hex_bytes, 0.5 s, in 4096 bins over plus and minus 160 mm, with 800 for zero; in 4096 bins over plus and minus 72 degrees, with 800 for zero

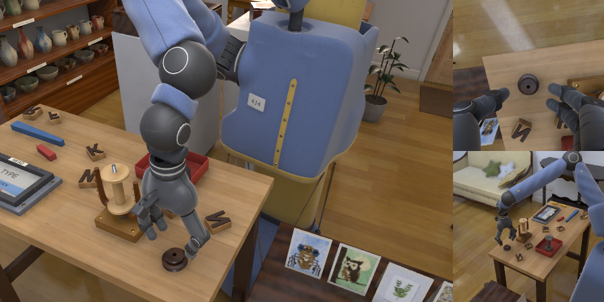R -81 570 466, 0 100 0, -81 0 58, 67, tips 0 -46 177, 15 44 178, -15 44 178. Base. Camera 646, 3 60 80, 100 -4 0

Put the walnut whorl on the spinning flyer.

7FF7F88768028007D78E0800800800800800800800800800800800800
